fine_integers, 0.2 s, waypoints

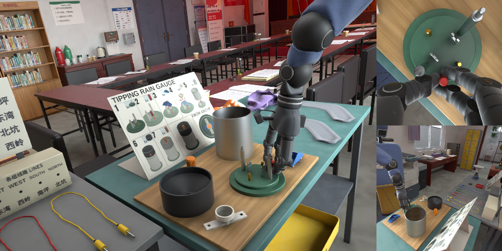R 638 104 57, 7 17 -98, 95 -30 2, 0, tips 0 -9 175, 15 13 178, -15 1 175. Camera 62 497 456, 90 -25 -35, -30 -94 -12
63798,10381,5681,-24478,-17971,-2474,0,0,-948,17500,1517,1307,17761,-1517,109,17457

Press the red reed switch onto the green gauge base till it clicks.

63901,10238,5657,-24469,-17958,-2449,0,0,640,16771,1517,-356,17167,-1517,-368,17201
